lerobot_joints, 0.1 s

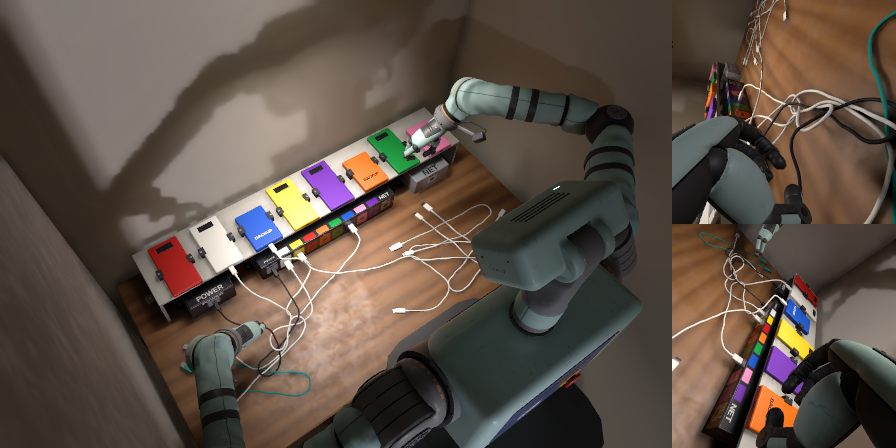R joints 67 72 -63 97 127 -63 -28, 498 -223 1043, 9 -3 -100, 26 97 0, 10, tips 15 24 90, 14 55 91, 5 37 63. L joints 2 57 -11 104 104 -67 -65, 398 332 872, 37 4 -93, -10 100 0, 10, tips 15 -24 91, 14 -56 91, 6 -37 62. Torso joints 317. Base. Camera -86 446 2074, 44 -32 -84, -56 -83 2
{"right_j1.pos": 66.7, "right_j2.pos": 71.6, "right_j3.pos": -63.1, "right_j4.pos": 97.4, "right_j5.pos": 126.7, "right_j6.pos": -63.0, "right_j7.pos": -27.5, "right_grip.pos": 12, "right_thumb_x.pos": 14.7, "right_thumb_y.pos": 24.0, "right_thumb_z.pos": 90.4, "right_index_x.pos": 14.4, "right_index_y.pos": 55.3, "right_index_z.pos": 91.4, "right_middle_x.pos": 5.2, "right_middle_y.pos": 37.1, "right_middle_z.pos": 63.0, "left_j1.pos": 2.3, "left_j2.pos": 56.9, "left_j3.pos": -10.7, "left_j4.pos": 104.0, "left_j5.pos": 104.3, "left_j6.pos": -67.3, "left_j7.pos": -65.0, "left_grip.pos": 12, "left_thumb_x.pos": 14.5, "left_thumb_y.pos": -23.7, "left_thumb_z.pos": 90.6, "left_index_x.pos": 14.4, "left_index_y.pos": -55.7, "left_index_z.pos": 91.4, "left_middle_x.pos": 5.6, "left_middle_y.pos": -36.8, "left_middle_z.pos": 62.0, "t1.pos": 316.6, "forward.pos": 0.0, "left.pos": 0.0, "turn_left.pos": 0.0}

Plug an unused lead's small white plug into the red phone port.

{"right_j1.pos": 66.7, "right_j2.pos": 71.5, "right_j3.pos": -63.1, "right_j4.pos": 97.3, "right_j5.pos": 126.7, "right_j6.pos": -63.0, "right_j7.pos": -27.5, "right_grip.pos": 12, "right_thumb_x.pos": 14.5, "right_thumb_y.pos": 23.8, "right_thumb_z.pos": 90.1, "right_index_x.pos": 14.3, "right_index_y.pos": 55.9, "right_index_z.pos": 91.3, "right_middle_x.pos": 5.2, "right_middle_y.pos": 37.0, "right_middle_z.pos": 63.7, "left_j1.pos": 7.3, "left_j2.pos": 56.9, "left_j3.pos": -12.7, "left_j4.pos": 99.1, "left_j5.pos": 108.4, "left_j6.pos": -71.0, "left_j7.pos": -66.8, "left_grip.pos": 13, "left_thumb_x.pos": 14.8, "left_thumb_y.pos": -23.1, "left_thumb_z.pos": 90.7, "left_index_x.pos": 14.8, "left_index_y.pos": -55.8, "left_index_z.pos": 91.3, "left_middle_x.pos": 5.6, "left_middle_y.pos": -36.9, "left_middle_z.pos": 62.2, "t1.pos": 316.6, "forward.pos": 0.1, "left.pos": 0.0, "turn_left.pos": 0.0}
